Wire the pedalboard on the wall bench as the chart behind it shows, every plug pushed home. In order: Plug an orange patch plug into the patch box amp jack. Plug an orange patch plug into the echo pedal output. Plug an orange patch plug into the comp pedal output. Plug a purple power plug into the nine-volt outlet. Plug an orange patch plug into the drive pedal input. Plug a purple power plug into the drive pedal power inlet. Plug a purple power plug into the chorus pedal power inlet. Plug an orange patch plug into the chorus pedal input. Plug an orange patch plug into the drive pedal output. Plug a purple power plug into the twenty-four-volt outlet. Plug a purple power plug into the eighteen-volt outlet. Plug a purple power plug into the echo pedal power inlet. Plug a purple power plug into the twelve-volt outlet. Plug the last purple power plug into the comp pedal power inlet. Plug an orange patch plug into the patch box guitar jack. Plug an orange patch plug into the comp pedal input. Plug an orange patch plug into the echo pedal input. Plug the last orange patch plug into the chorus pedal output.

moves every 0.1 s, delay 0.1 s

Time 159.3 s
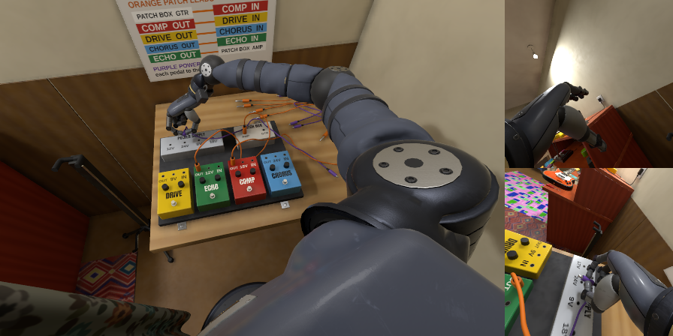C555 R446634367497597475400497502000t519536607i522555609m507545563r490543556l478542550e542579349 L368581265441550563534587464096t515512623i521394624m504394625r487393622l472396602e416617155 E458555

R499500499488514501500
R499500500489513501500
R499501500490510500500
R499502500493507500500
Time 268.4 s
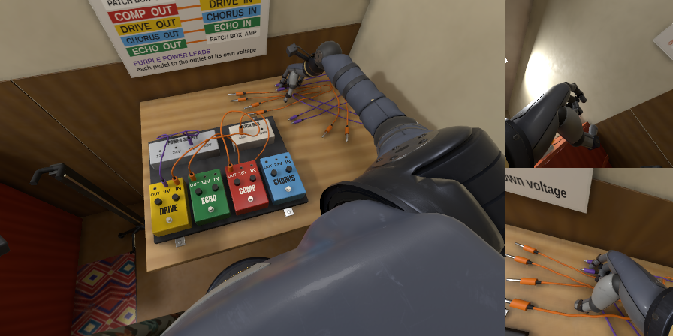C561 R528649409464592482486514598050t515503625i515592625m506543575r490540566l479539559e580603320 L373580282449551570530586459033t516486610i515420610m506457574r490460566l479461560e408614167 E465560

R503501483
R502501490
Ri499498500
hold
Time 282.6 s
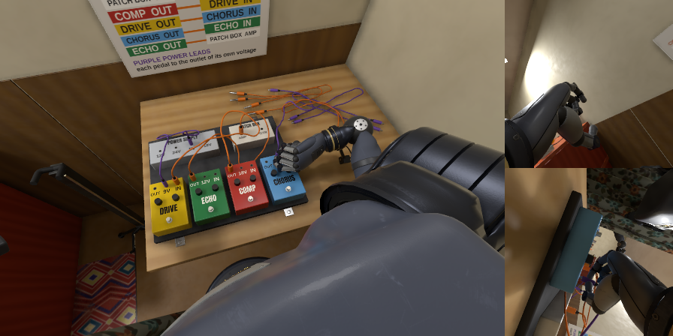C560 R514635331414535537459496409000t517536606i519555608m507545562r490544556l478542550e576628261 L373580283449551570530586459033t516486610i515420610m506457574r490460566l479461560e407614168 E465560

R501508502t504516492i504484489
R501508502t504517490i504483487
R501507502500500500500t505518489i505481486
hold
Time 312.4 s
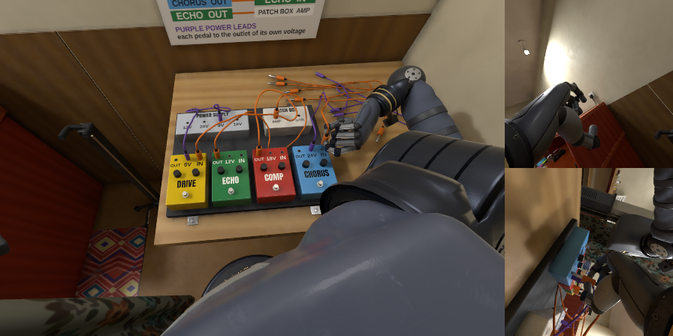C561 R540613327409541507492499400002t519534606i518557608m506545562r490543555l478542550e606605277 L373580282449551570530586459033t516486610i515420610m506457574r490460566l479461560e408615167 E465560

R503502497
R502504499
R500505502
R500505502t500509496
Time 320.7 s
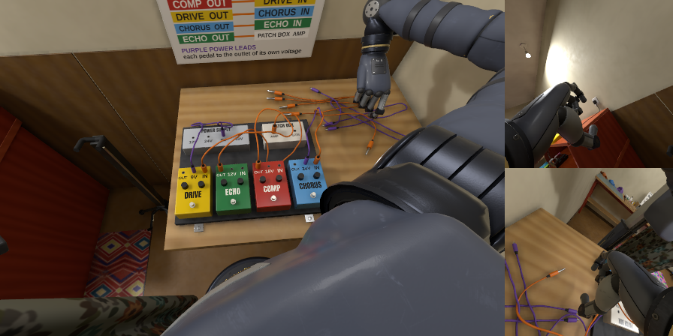C561 R580617360508600499503499400034t515513610i515580610m506544574r490540566l479539560e606554318 L373579282449551570530586459033t516486610i515420610m506457574r490460566l479461560e407614167 E465560

R550497506501501487500e501483497
R547494504501501488500e501485497
R545493501500502489500e501489498
R542492499500502490500e502490496
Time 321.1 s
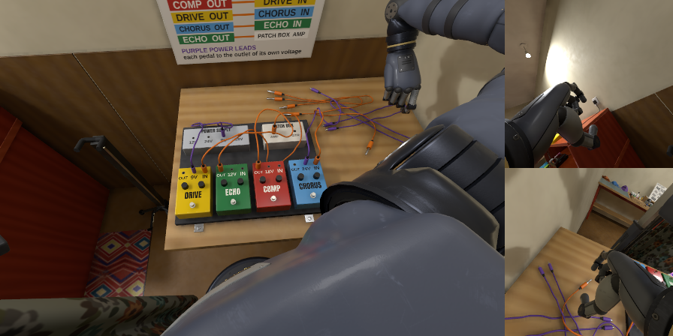C561 R603616363526596501500501400034t515513610i515580610m506544574r490540566l479539560e607546318 L373580283449551570530586459033t516486610i515420610m506457574r490460566l479461560e408615168 E465560

R539491497500502490500e502490495
R535491496500502491500e502492496
R530491495499502493500e502493495
R524492495499501495500e502495496
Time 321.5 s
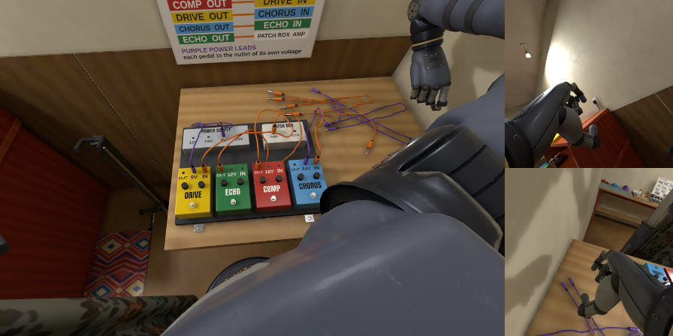C561 R620612362539592499497500400034t515513610i515580610m506544574r490540566l479539560e607542316 L373580283449551570530586459033t516486610i515420610m506457574r490460566l479461560e408615168 E465560

R518494496500501496500
R512496498500501497500
R505498499
R501500499
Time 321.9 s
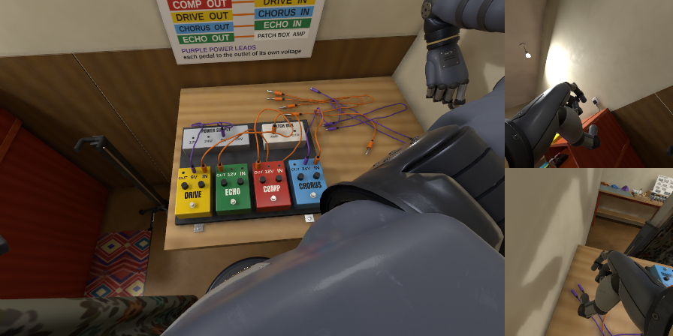C561 R627609360543590498496500400034t515513610i515580610m506544574r490540566l479539560e608539315 L373580283449551570530586459033t516486610i515420610m506457574r490460566l479461560e407615168 E465560

hold
hold
R499511500t501502498i501497497
R499524500t502510497i502489497
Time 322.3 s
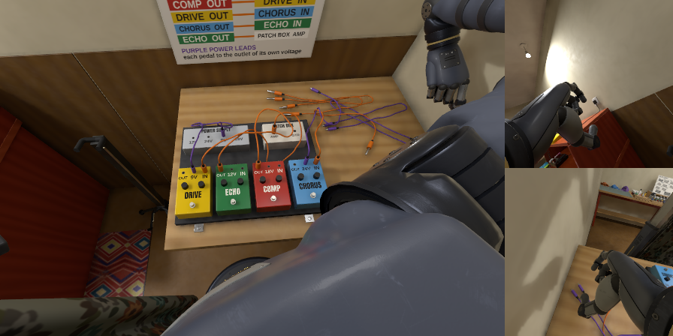C560 R627611360543590498496500400033t515514609i516580610m506544574r490540566l479539560e608540315 L373580283449551570530586459033t516486610i515420610m506457574r490460566l479461560e407615168 E465560

R500537500t502511497i502488498
R501544501500500499500t501510498i501489499 L500500500
R500547500t501508499i500495500
R499545500t499500500i500499499
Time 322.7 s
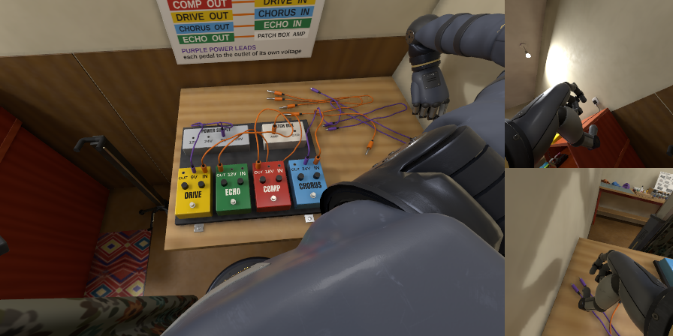C561 R627629360544590498496500400015t517526606i517567608m506544574r490540566l479539560e607553318 L373580282449551570530586459033t516486610i515420610m506457574r490460566l479461560e407614167 E465560

R499536500t500502498i501493497m500500498r500500498l500501498
R499525500t500499500i500498500m500499500r500500501l500501500
R500512500t501503500m500500501r500500501
R500504500t501504500i501497500m500500501r500501500l501500500
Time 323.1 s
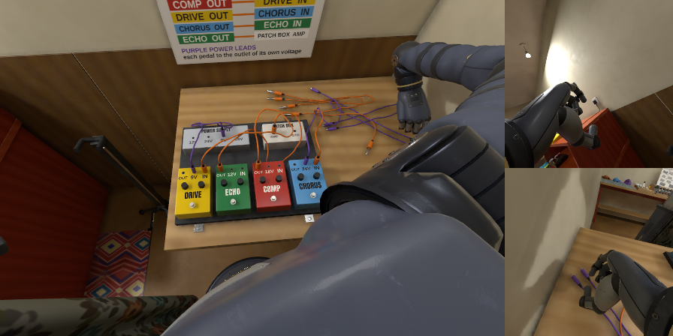C561 R627641360544590498496500400012t517527606i518564607m506543573r490540565l478539559e606562319 L373580282449551570530586459033t516486610i515420610m506457574r490460566l479461560e407614167 E465560

Rt501511496i502490495m500500497r500500497l501500498
Rt500501500i500501500m500501500r499500500l500499500
Rt499494501i498509502m500500501r500500501
R501499500501500501500t498483504i497519503r500500502
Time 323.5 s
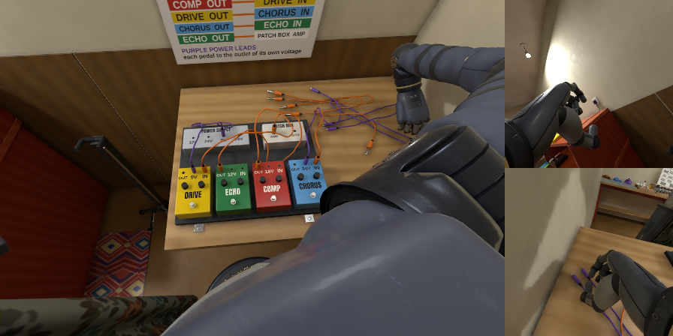C561 R627641360544590498496500400008t517531605i518563607m506544574r490540565l478539559e605563319 L373580282449551570530586459033t516486610i515420610m506457574r490460566l479461560e407614167 E465560

R503499500503500501500t497484506i497519506
R505499500504500501500t498488505
R506499500504501502500t498492504
R505499501505501502500
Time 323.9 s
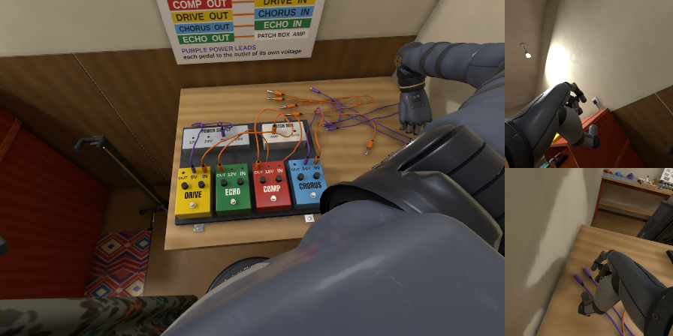C561 R629641360543590502496504400032t515515611i515581612m506543574r490540566l478539559e606560318 L373580282449551570530586459033t516486610i515420610m506457574r490460566l479461560e407615167 E465560

R506499501505500502500t500498500
R506499500505500502500t501499500
R505499501505501502500
R504499501504501502500
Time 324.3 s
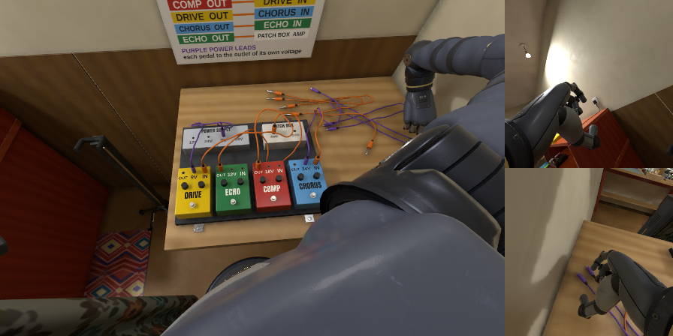C561 R631640361540591509495512401036t515512612i515582612m506543574r490540566l478539559e607554318 L373580282449551570530586459033t516486610i515420610m506457574r490460566l479461560e407615167 E465560

R503500500
R502500500501500501500
R501502500
R500509500
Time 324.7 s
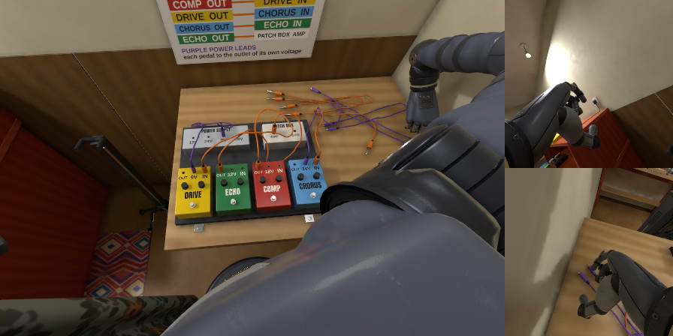C561 R632641361538592511494515401036t515512612i515582612m506543574r490540566l478539559e607551317 L373580282449551570530586459033t516486610i515420610m506457574r490460566l479461560e407614167 E465560

R499518500
R500517500
R500512500
R499508499
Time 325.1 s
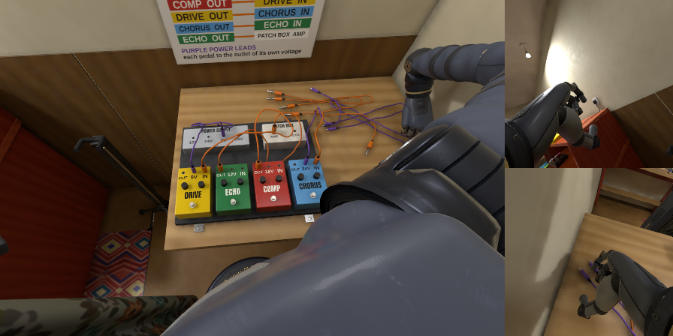C561 R632647361538592511494514401036t515512612i515582612m506543574r490540566l478539559e607557317 L373580282449551570530586459033t516486610i515420610m506457574r490460566l479461560e407614167 E465560

R498505498
R496503494
R494501490
R493499489
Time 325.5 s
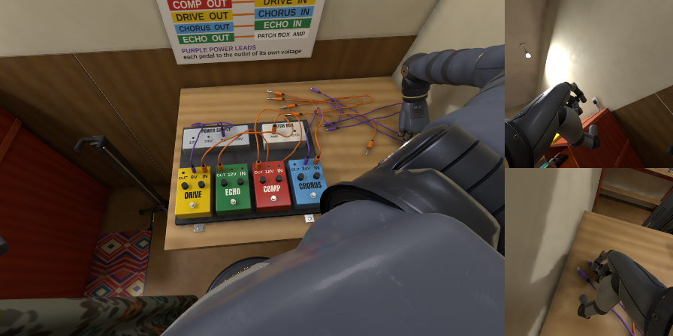C561 R631649359538592511494515401036t515512612i515582612m506543574r490540566l478539559e607556317 L373580282449551570530586459033t516486610i515420610m506457574r490460566l479461560e407614167 E465560

R493500489
R496500493500500500500
hold
hold
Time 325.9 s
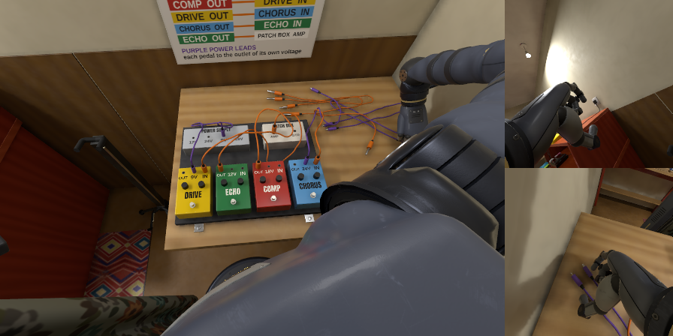C561 R629649356539592511494515401036t515512612i515582612m506543574r490540566l478539559e608552317 L373580282449551570530586459033t516486610i515420610m506457574r490460566l479461560e408615168 E465560

hold
R500497500t501508494i501491495
R500493501t502512494i502488495
R500489501i502489496
R500489501499500500500t501510499i501494499
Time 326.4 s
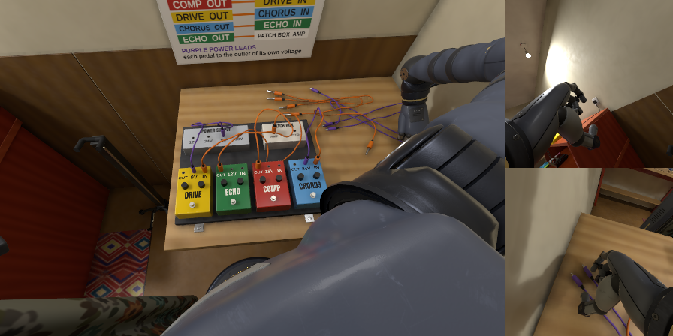C561 R629648356539592511494515401026t516518608i516574609m506543574r490540566l478539559e607551317 L373580282449551570530586459033t516486610i515420610m506457574r490460566l479461560e407615167 E465560

R502492502497501499500t501507500i501495500
R504495503496502498500t500503500i500499500
R504498503495502498500t500499499i501494498m500500499r500500499l501501499
R504499503494502498500t500497500i500498500m500501500r500501500l501500500
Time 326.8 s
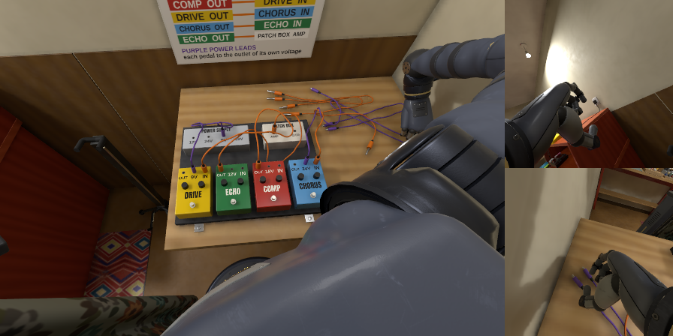C561 R630644357540591507493511401013t517528607i518567608m506543574r490540566l478539559e608552317 L373580282449551570530586459033t516486610i515420610m506457574r490460566l479461560e408615168 E465560

R504502503494502498500t500502500m500501500r500500501
R503504502495503498500t500506498i500495498m500500499r500500499l500500499
R502505501496502498500t500502500i500500501m500499500r500499500l500500501
R502503501497501499500t500503499i501496499m500500499r500500499l500501500
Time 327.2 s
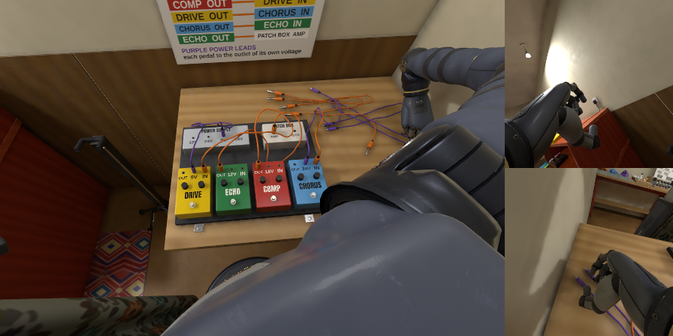C561 R632645358543590497489502401009t517530605i518563606m506544574r490540566l479539559e606564318 L373580282449551570530586459033t516486610i515420610m506457574r490460566l479461560e407614167 E465560

R501502500498501499500t500499501i499502501m500500501r500500501l500500501
hold
hold
R500499500
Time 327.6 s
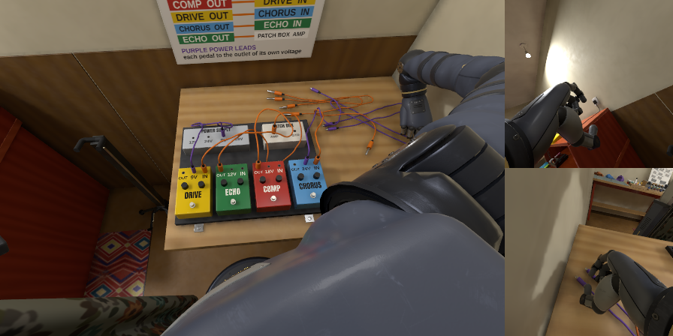C561 R632645358543590495488500401010t517530606i518564607m506543574r490540566l479539560e605567319 L373580282449551570530586459033t516486610i515420610m506457574r490460566l479461560e407614167 E465560

hold
hold
R501505498500501500500
R502510497500502500500
R504515496
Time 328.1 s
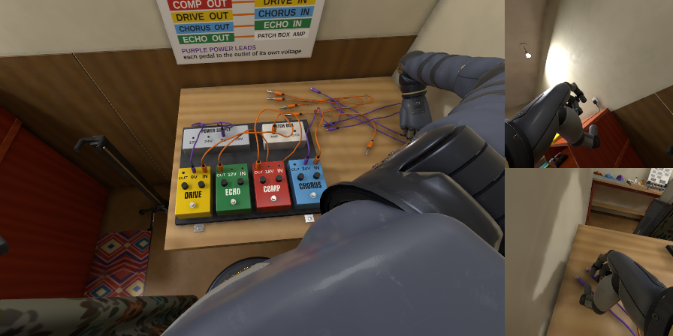C561 R632647357544590494487500401010t517529606i518564607m506543574r490540566l479539560e605567319 L373580282449551570530586459033t516486610i515420610m506457574r490460566l479461560e408614167 E465560

R506518496
R505515496
R503510498
R502507499i500501501
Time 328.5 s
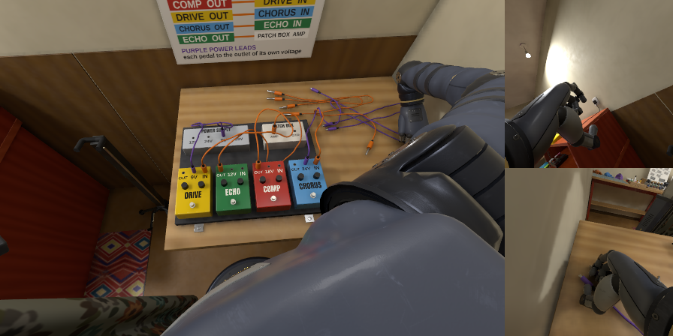C561 R634653356544590493486500401010t517529606i518564607m506543574r490540566l479539560e603572319 L373580282449551570530586459033t516486610i515420610m506457574r490460566l479461560e408615167 E465560

R501508500
hold
Ri499503502
R502508500
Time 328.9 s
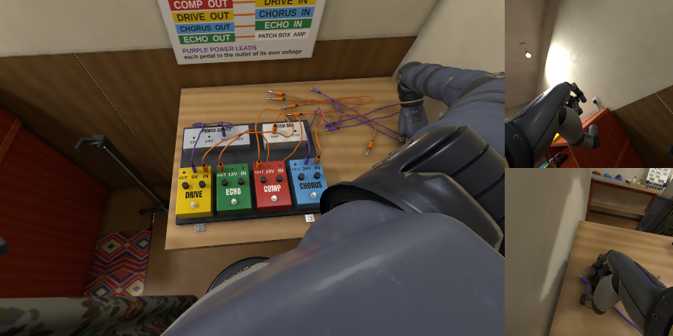C560 R635653356544590493486499401009t517529606i518563606m506543574r490540566l479539560e603573319 L373580282450551570530586459033t516486610i515420610m506457574r490460566l479461560e408615168 E465560

hold
R501507500i499503503
R501503500
R502498501i499503503
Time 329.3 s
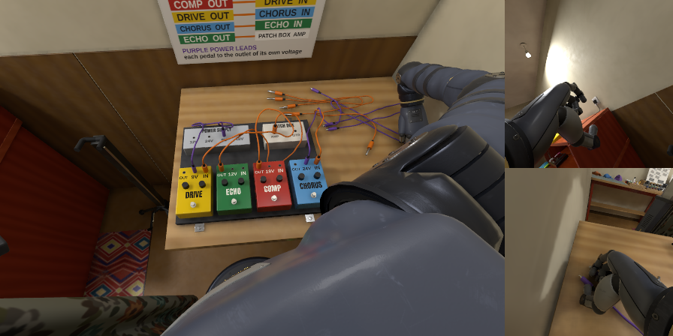C560 R635652356543590493486499401010t517529606i518565608m506543574r490540566l479539560e603573319 L373580282450551570530586459033t516486610i515420610m506457574r490460566l479461560e408615168 E465560

R502492501i499503502
R500487500
R500489499i500499499
R499496500
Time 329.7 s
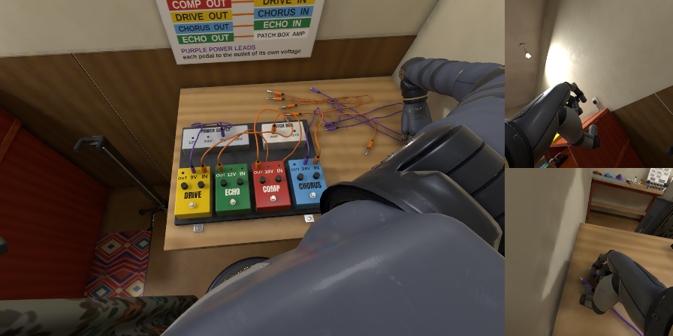C561 R635649356544590494486500401011t517529606i517567610m506543574r490540566l479539560e605568318 L373580282449551570530586459033t516486610i515420610m506457574r490460566l479461560e407614168 E465560

Ri500498498
Ri500499499
L500500500
hold
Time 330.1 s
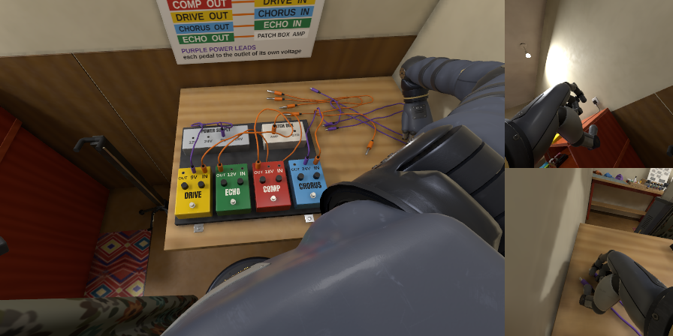C561 R635649356543590494486500401011t517529606i517565608m506543574r490540566l479539560e605568318 L373580282449551570530586459033t516486610i515420610m506457574r490460566l479461560e407614167 E465560

R500498500501500500500t499491500i499508499
R500496501502499501500t498484504i498516505
R499494503503498501500t497485506
R498492505504498501500t499490505
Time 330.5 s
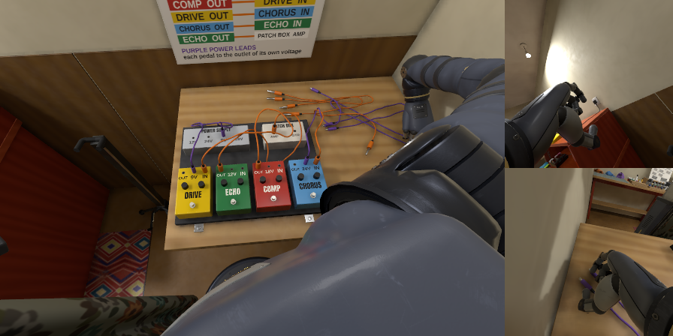C561 R634647357543590497488503401031t516516610i516579612m506544574r490540566l479539560e606565318 L373580282449551570530586459033t516486610i515420610m506457574r490460566l479461560e407614167 E465560

R497491505505497502500t499496502 L500500500
R497490505505497502500
R498490505505497502500
R498491505505497502500
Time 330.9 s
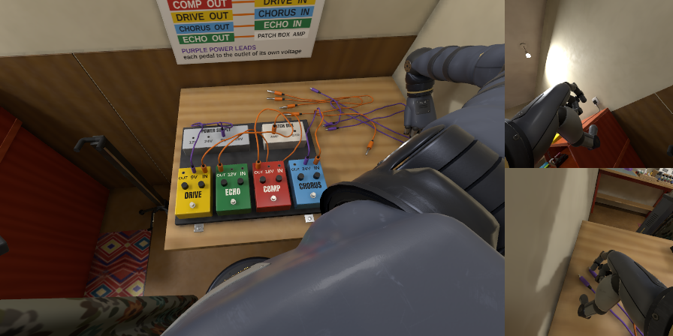C561 R633644359541591504491509401036t515512612i515581613m506544574r490540566l479539560e607559318 L373580282449551570530586459033t516486610i515420610m506457574r490460566l479461560e407614167 E465560

R497492505504497501500
R498493503503498501500
R499496502502499501500
hold
